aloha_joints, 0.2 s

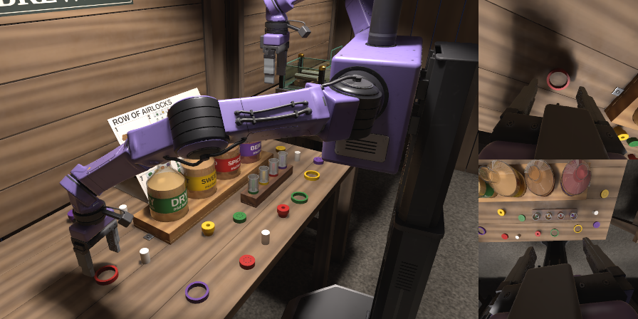R joints 150 39 61 124 -17 -95 97, 343 -105 393, 0 0 -100, 0 -100 0, 94. L joints 97 47 42 60 -43 -66 21, 571 466 61, 1 0 -100, 3 -100 0, 78. Torso joints 745. Base. Camera -14 917 671, 38 -80 -46, -91 -42 -1
[1.685, 0.827, 0.731, 1.041, -0.743, -1.151, 0.366, 0.83, 2.623, 0.679, 1.065, 2.169, -0.291, -1.658, 1.699, 1.00, 0.745, 0.000, 0.000, 0.000]

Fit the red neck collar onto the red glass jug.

[1.676, 0.823, 0.733, 1.035, -0.742, -1.145, 0.362, 0.83, 2.623, 0.679, 1.065, 2.169, -0.291, -1.658, 1.699, 1.00, 0.745, 0.000, 0.000, 0.001]
